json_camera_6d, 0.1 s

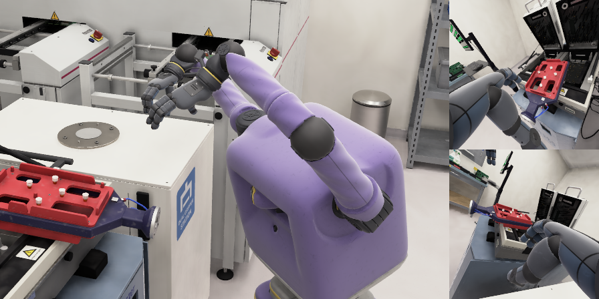R -194 -115 1786, -15 98 9, -67 -4 -74, 58, tips 17 3 105, 26 77 107, 7 77 107. L -124 -73 1456, -33 73 59, 68 -25 69, 83, tips 17 26 95, 26 -106 98, 7 -106 98. Camera 1788, 3 -89 -45
{"right": {"position": [-0.194, -0.115, 1.786], "rotation": [0.724, 0.171, -0.668, -0.673, -0.040, -0.739], "gripper": 0.058, "thumb": [0.017, 0.003, 0.105], "index": [0.026, 0.077, 0.107], "middle": [0.007, 0.077, 0.107]}, "left": {"position": [-0.124, -0.073, 1.456], "rotation": [-0.649, -0.635, 0.419, 0.684, -0.246, 0.686], "gripper": 0.083, "thumb": [0.017, 0.026, 0.095], "index": [0.026, -0.106, 0.098], "middle": [0.007, -0.106, 0.098]}}

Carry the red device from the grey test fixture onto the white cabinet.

{"right": {"position": [-0.211, -0.084, 1.748], "rotation": [0.792, 0.141, -0.594, -0.591, -0.068, -0.804], "gripper": 0.058, "thumb": [0.017, 0.003, 0.105], "index": [0.026, 0.077, 0.107], "middle": [0.007, 0.077, 0.107]}, "left": {"position": [-0.127, -0.047, 1.454], "rotation": [-0.644, -0.704, 0.300, 0.623, -0.255, 0.739], "gripper": 0.083, "thumb": [0.017, 0.026, 0.096], "index": [0.026, -0.106, 0.097], "middle": [0.007, -0.106, 0.097]}}
